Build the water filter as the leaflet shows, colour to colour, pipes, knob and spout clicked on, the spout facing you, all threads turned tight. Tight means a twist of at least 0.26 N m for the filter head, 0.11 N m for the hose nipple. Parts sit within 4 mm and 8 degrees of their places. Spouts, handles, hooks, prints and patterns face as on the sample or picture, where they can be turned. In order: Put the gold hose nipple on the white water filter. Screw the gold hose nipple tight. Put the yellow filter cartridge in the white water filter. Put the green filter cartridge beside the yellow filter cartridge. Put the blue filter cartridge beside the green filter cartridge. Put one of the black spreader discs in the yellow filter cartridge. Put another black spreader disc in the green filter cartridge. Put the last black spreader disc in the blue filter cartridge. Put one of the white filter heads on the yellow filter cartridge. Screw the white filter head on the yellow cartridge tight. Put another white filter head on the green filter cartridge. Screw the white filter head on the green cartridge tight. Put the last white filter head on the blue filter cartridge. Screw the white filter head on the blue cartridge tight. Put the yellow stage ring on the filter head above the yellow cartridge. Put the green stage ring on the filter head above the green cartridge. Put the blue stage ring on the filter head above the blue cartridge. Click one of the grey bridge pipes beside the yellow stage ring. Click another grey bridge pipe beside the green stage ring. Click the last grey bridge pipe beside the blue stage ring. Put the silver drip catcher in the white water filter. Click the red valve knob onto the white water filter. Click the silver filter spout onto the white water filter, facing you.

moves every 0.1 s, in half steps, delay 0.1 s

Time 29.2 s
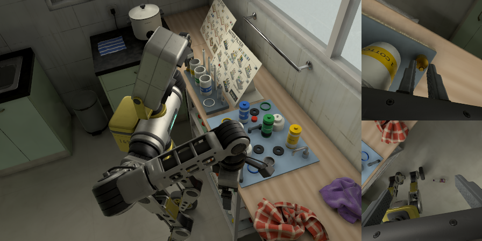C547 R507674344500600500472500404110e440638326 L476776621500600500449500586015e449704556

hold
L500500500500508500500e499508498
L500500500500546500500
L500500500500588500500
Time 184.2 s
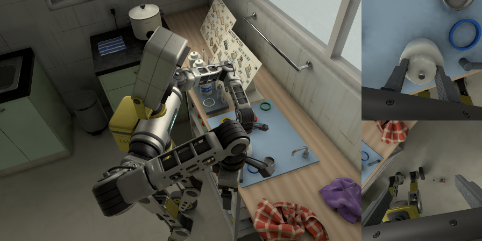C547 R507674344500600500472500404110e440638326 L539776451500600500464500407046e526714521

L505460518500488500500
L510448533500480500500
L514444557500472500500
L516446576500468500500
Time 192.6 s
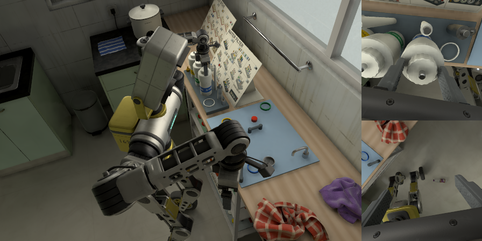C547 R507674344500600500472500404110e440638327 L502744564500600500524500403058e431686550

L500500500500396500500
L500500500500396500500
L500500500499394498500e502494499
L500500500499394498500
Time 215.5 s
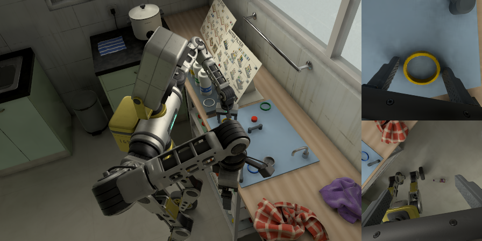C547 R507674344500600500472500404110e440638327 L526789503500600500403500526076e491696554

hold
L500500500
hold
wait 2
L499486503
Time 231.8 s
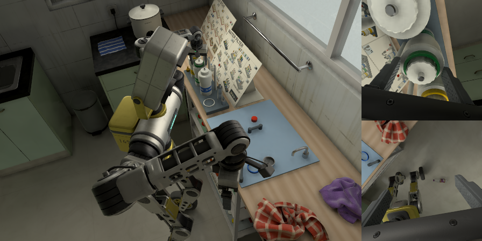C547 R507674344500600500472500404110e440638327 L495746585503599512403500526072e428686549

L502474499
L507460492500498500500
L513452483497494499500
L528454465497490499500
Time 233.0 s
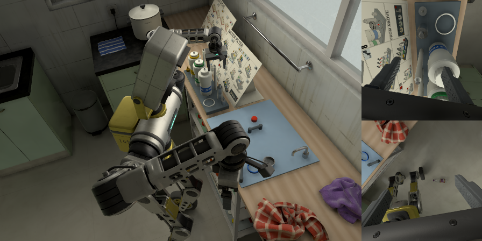C547 R507674344500600500472500404110e440638327 L521736549502600509400503492072e449682556

L549532408497476499500e578516515
L546534407497476499500e579518513
L545532405496476498500e588522505
L541532403496476498500
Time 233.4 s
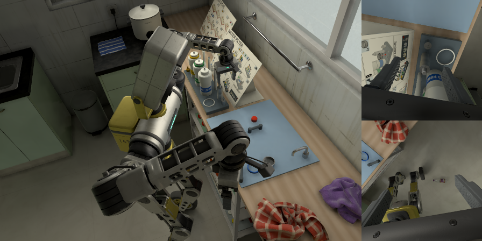C547 R507674344500600500472500404110e440638327 L531743529501600507403503474072e467685558

L539532404496478498500
L537534403497478499500
L535534399497476499500
L532534399496476498500
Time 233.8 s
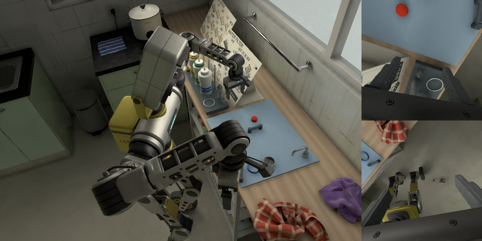C547 R507674344500600500472500404110e440638327 L539750507501600506409503458072e488692555

L527532399496476498500
L525532398497476499500
L523532399497478499500
L520534399497478499500
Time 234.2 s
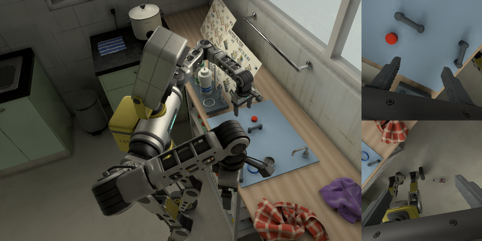C547 R507674344500600500472500404110e440638327 L544757485501600504418503443072e508700545

L516534396497476499504
L514534395497476499500e570532425
L512534396497476499500
L510532397497476499500
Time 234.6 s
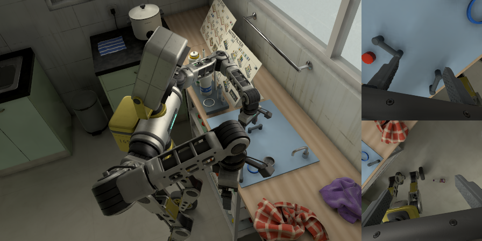C547 R507674344500600500472500404110e440638327 L547765462500600503429502429076e523708528

L506534398496476500500
L503536397496476500500
L500536399497478499500
L499532410497480499500
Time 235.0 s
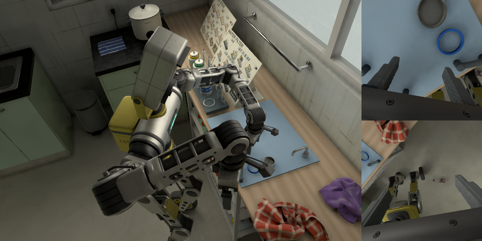C547 R507674344500600500472500404110e440638327 L548772440500600501443501418076e531715509

L498530428497482499500
L498522453499488498500
L498514473499494498500
L500508488
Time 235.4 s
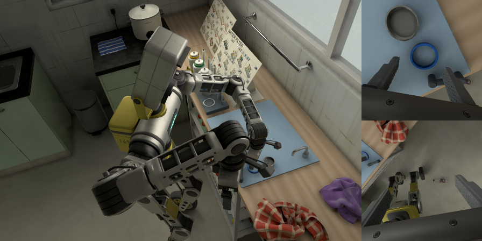C547 R507674344500600500472500404110e440638327 L548777428500600500451500413076e533719499

hold
hold
hold
hold
L499510503
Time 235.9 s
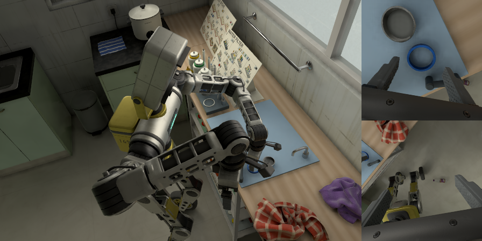C547 R507674344500600500472500404110e440638327 L548778428500600500451500413076e533720498

L499522503
L501538502
L500546500
L499540498
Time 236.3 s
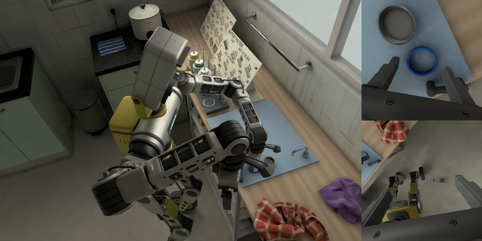C547 R507674344500600500472500404110e440638327 L548785428500600500451500413076e532723498

L500526500
L500512500
hold
hold
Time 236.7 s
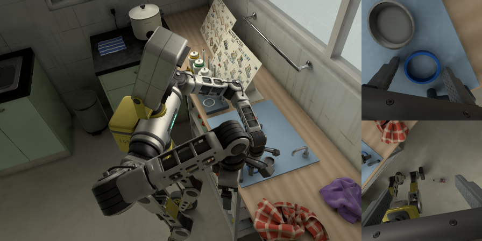C547 R507674344500600500472500404110e440638327 L548789428500600500451500413076e531724498

L500500500500500500477
hold
hold
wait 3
L500484500
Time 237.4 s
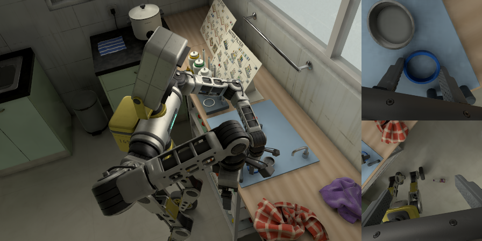C547 R507674344500600500472500404110e440638327 L548789428500600500451500413059e531724498

L501466502
L505448513
L510440529
L517442555
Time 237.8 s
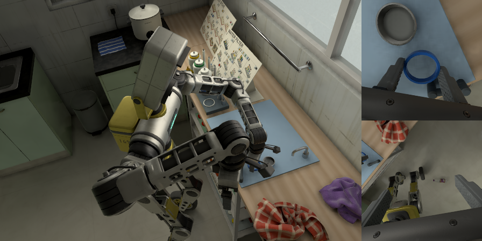C547 R507674344500600500472500404110e440638327 L548780430500600500451500413059e532720501

L522448575
L522458591
L521464601
L518468607
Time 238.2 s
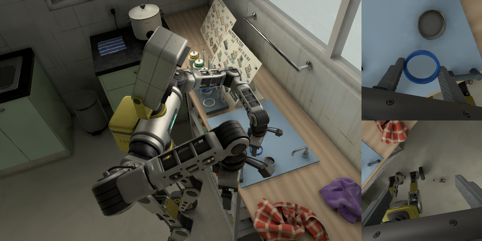C547 R507674344500600500472500404110e440638327 L553770447500600500451500413059e528713518

L512468609
L504468608
L499468607
L494468607
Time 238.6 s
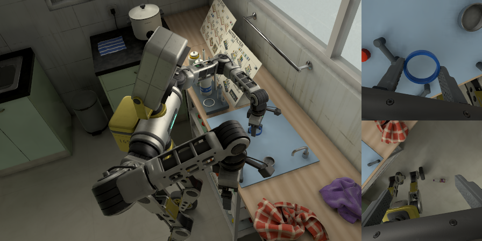C547 R507674344500600500472500404110e440638327 L555763471500600500451500413059e517706535

L490470607
L483470607
L477468605
L472466604
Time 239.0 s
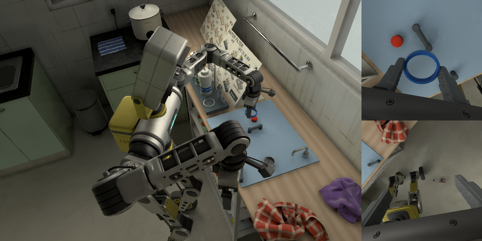C547 R507674344500600500472500404110e440638327 L552756494500600500451500413059e501698549

L466466602
L460468599
L456468597
L452468594e407466519
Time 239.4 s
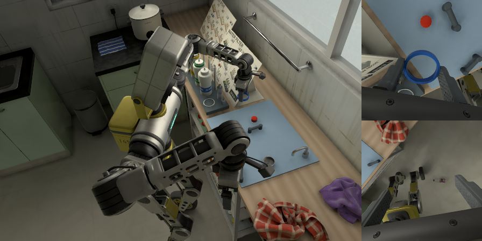C547 R507674344500600500472500404110e440638327 L546749514500600500451500413059e487691555

L447466593e407474512
L441466589e408476504
L435466588e408476497
L430468584
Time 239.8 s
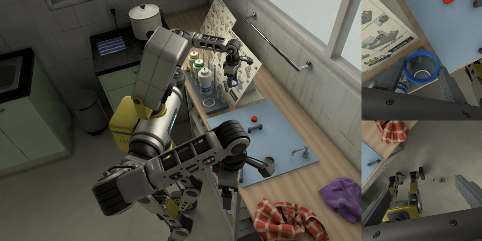C547 R507674344500600500472500404110e440638327 L535742534500600500451500413059e466684558

L427468578
L423472574
L420478569e417492476
L422488561e426500476
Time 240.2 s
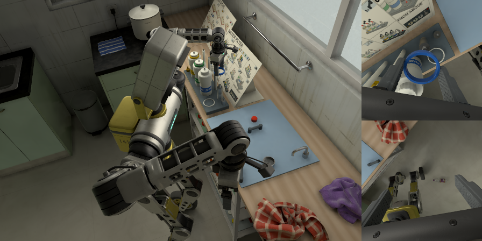C547 R507674344500600500472500404110e440638327 L516735553500600500451500413059e442679554

L429496550e439498475
L447502537e459496480
L465504523e474502487
L484502512
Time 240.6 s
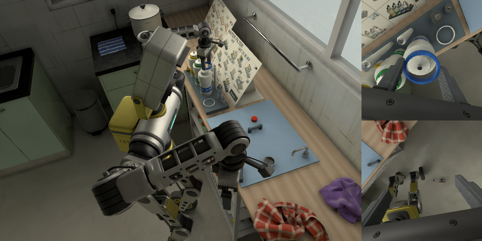C547 R507674344500600500472500404110e440638327 L503734563500600499451500413059e432679549

L495502503
hold
L502500499
L502500499
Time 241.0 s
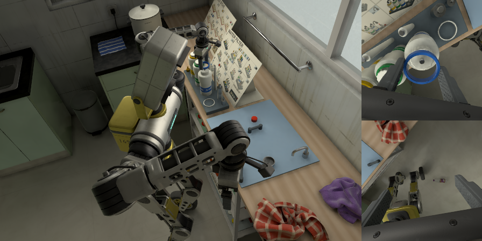C547 R507674344500600500472500404110e440638327 L502734564500600500451500413059e431680549

L502508499
L502518499
L502528499
L500534500
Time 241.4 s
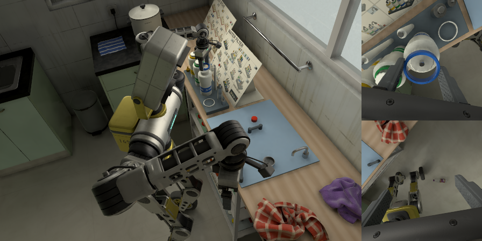C547 R507674344500600500472500404110e440638327 L502738563500600500451500413059e431680549

L500536500
L500538500
L500530500
L500518500
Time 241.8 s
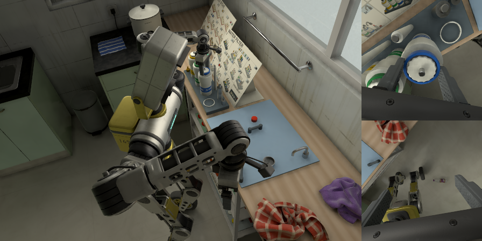C547 R507674344500600500472500404110e440638327 L502745563500600500451500413059e432681550

L500508500
hold
hold
L500502500500500500514
hold
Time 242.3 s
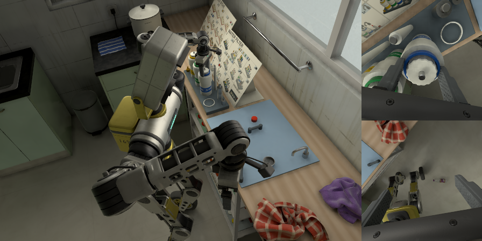C547 R507674344500600500472500404110e440638327 L502746563500600500451500413059e432681550

hold
hold
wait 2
L500484500
L501468497e499498498
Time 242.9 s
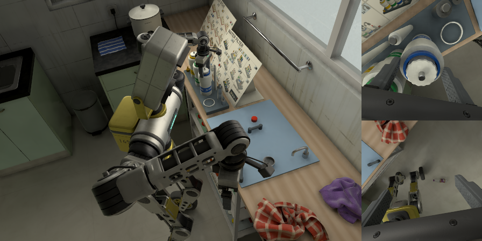C547 R507674344500600500472500404110e440638327 L502746563500600500451500413073e432681550

L510456490e505496501
L523450480500502500500e516496507
L540458465500504500500
L558474448500506500500
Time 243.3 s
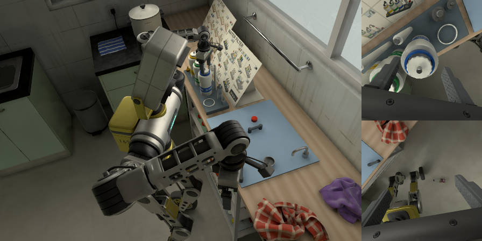C547 R507674344500600500472500404110e440638327 L505736560500600500451500413073e435680551

L568498433500508500500
L569516424500508500500
L563530418500508500500
L556540413500510500500e575518519
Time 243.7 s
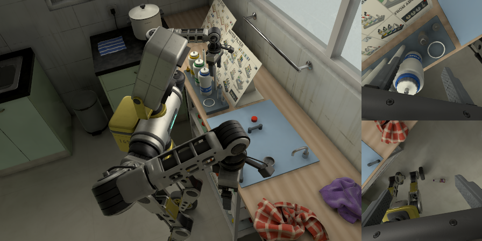C547 R507674344500600500472500404110e440638327 L518736548500600500446500416073e446680555

L549546408500510500500e578522515
L541548407500508500500e578522511
L531548406497508499500
L523548404497510499463
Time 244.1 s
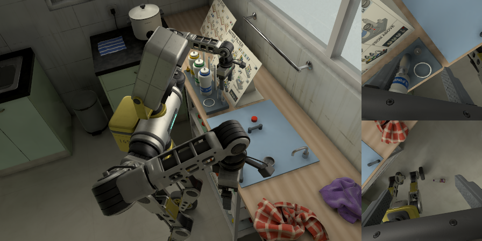C547 R507674344500600500472500404110e440638327 L529747525500600500440500420073e468685558

L512550401500510500500
L505552400500510500500
L494554402499510498500
L485554405499510498500
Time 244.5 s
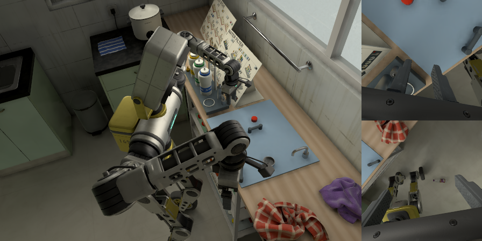C547 R507674344500600500472500404110e440638327 L532758504500600500434500425036e486691556

L474554407500510500500
L467554410500510500500
L461550421500510500500
L462544434498508501500
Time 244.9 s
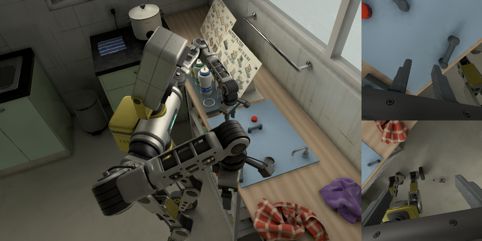C547 R507674344500600500472500404110e440638327 L525770484500600500429500430036e501701549

L469534453498506501500e537528472
L479522471499504498500
L489510485
L495504496500502500500
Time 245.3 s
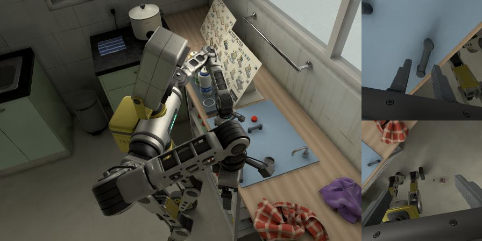C547 R507674344500600500472500404110e440638327 L519776475500600500426500433036e507706544

hold
hold
L500508500
L500520500
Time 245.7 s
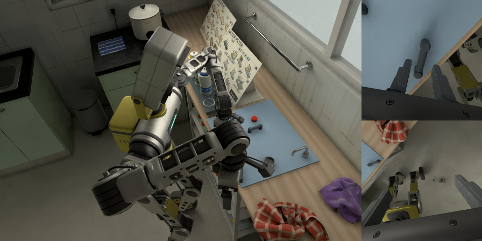C547 R507674344500600500472500404110e440638327 L519777475500600500425500433036e507707544

L498536501
L498546501
L499540503
L500526500
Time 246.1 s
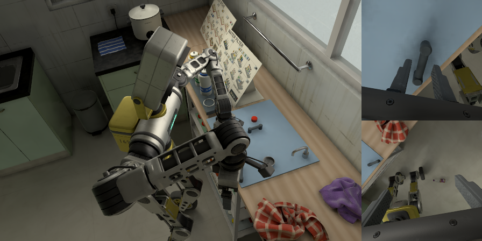C547 R507674344500600500472500404110e440638327 L519785475500600500425500433036e507710543

L500512500
L500504500
hold
L500500500500500500464
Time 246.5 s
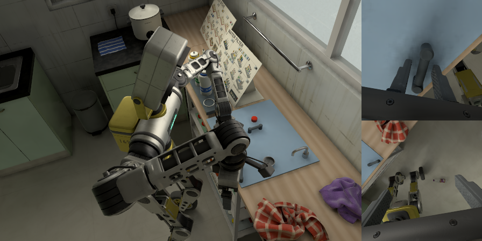C547 R507674344500600500472500404110e440638327 L519787475500600500425500433036e508710543

hold
hold
hold
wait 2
L500488500
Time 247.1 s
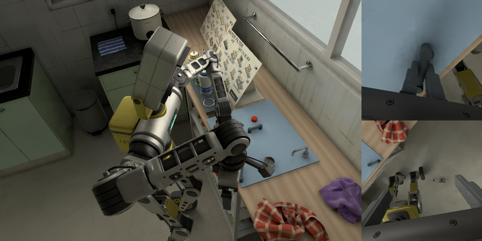C547 R507674344500600500472500404110e440638327 L519787475500600500425500433013e508710543

L502474503
L511456515500496500500
L519444529501490502500
L529436546501484502500
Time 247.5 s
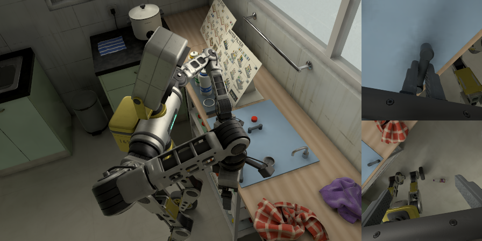C547 R507674344500600500472500404110e440638327 L521780477500600500427500432013e505705546

L536434562500478500500
L539438577500476500500
L540442586500474500500
L534446591500474500500
